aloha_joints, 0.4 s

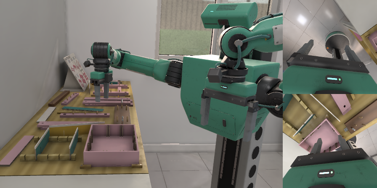R joints 110 80 -93 127 -76 101 -69, 415 -382 199, 0 1 -100, -89 -45 0, 57. L joints -21 135 38 123 130 -75 51, 433 251 275, 0 0 -100, 0 -100 0, 110. Torso joints 518. Base. Camera 964 573 506, -61 -75 -25, -78 62 4
[-0.370, 2.359, 0.670, 2.140, 2.271, -1.315, 0.890, 1.00, 1.928, 1.388, -1.618, 2.209, -1.331, 1.768, -1.196, 0.52, 0.518, 0.000, 0.000, 0.000]

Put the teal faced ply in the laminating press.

[-0.370, 2.360, 0.670, 2.140, 2.271, -1.315, 0.890, 1.00, 1.883, 1.608, -1.598, 2.157, -1.422, 1.807, -1.162, 0.52, 0.518, 0.000, 0.000, 0.000]
